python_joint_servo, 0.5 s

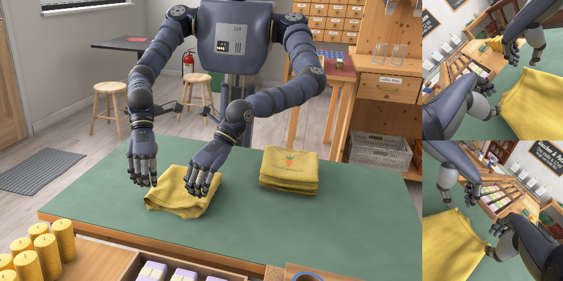R joints 56 9 -45 55 41 -54 7, 728 -50 83, 5 11 -99, 92 39 9, 29, tips 14 25 124, 21 69 126, 4 69 125, -13 69 122, -28 71 109. L joints 68 20 -75 58 61 -43 18, 725 80 83, 5 -12 -99, -92 39 -9, 29, tips 15 -25 125, 21 -69 125, 4 -69 125, -13 -70 122, -28 -72 110. Torso joints 696. Base. Camera 1461 321 583, -87 -25 -43, -29 96 3
right.servo_j([0.980, 0.165, -0.790, 0.964, 0.714, -0.939, 0.129])
right.gripper.move(0.029)
right.move_thumb(0.014, 0.025, 0.124)
right.move_index(0.021, 0.069, 0.126)
right.move_middle(0.004, 0.069, 0.125)
right.move_ring(-0.013, 0.069, 0.122)
right.move_little(-0.028, 0.071, 0.109)
left.servo_j([1.182, 0.358, -1.307, 1.016, 1.072, -0.744, 0.314])
left.gripper.move(0.029)
left.move_thumb(0.015, -0.025, 0.125)
left.move_index(0.021, -0.069, 0.125)
left.move_middle(0.004, -0.069, 0.125)
left.move_ring(-0.013, -0.070, 0.122)
left.move_little(-0.028, -0.072, 0.110)
torso.move(0.696)
base.move(0.000, 0.000, 0.000)

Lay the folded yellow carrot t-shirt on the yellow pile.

right.servo_j([0.974, 0.181, -0.786, 1.012, 0.706, -0.959, 0.150])
right.gripper.move(0.030)
right.move_thumb(0.015, 0.025, 0.124)
right.move_middle(0.004, 0.070, 0.125)
right.move_little(-0.028, 0.072, 0.109)
left.servo_j([1.185, 0.382, -1.302, 1.064, 1.057, -0.754, 0.340])
left.gripper.move(0.030)
left.move_thumb(0.015, -0.024, 0.125)
left.move_index(0.021, -0.070, 0.125)
left.move_middle(0.004, -0.070, 0.125)
